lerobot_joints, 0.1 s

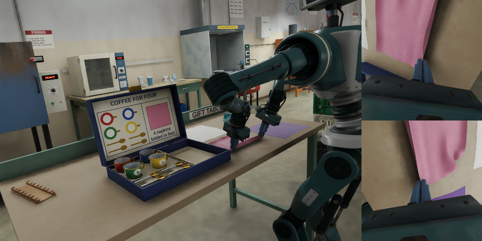R joints 85 11 -121 118 -134 67 33, 336 14 28, 33 14 -93, 94 -2 33, 2. L joints 62 71 -102 132 -141 55 -16, 339 234 27, 33 -15 -93, -94 1 -33, 2. Torso joints 420. Base. Camera -376 1125 449, 75 -62 -24, -66 -75 -10
{"right_j1.pos": 84.6, "right_j2.pos": 10.6, "right_j3.pos": -121.0, "right_j4.pos": 117.6, "right_j5.pos": -134.2, "right_j6.pos": 66.8, "right_j7.pos": 32.7, "right_grip.pos": 2, "left_j1.pos": 62.3, "left_j2.pos": 71.3, "left_j3.pos": -101.7, "left_j4.pos": 132.2, "left_j5.pos": -141.3, "left_j6.pos": 55.0, "left_j7.pos": -15.7, "left_grip.pos": 2, "t1.pos": 420.2, "forward.pos": 0.0, "left.pos": 0.0, "turn_left.pos": 0.0}

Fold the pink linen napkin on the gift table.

{"right_j1.pos": 84.6, "right_j2.pos": 10.5, "right_j3.pos": -121.1, "right_j4.pos": 117.7, "right_j5.pos": -134.2, "right_j6.pos": 67.1, "right_j7.pos": 32.8, "right_grip.pos": 0, "left_j1.pos": 62.4, "left_j2.pos": 71.2, "left_j3.pos": -101.8, "left_j4.pos": 132.3, "left_j5.pos": -141.3, "left_j6.pos": 55.6, "left_j7.pos": -15.7, "left_grip.pos": 2, "t1.pos": 420.2, "forward.pos": -0.1, "left.pos": 0.1, "turn_left.pos": 0.0}
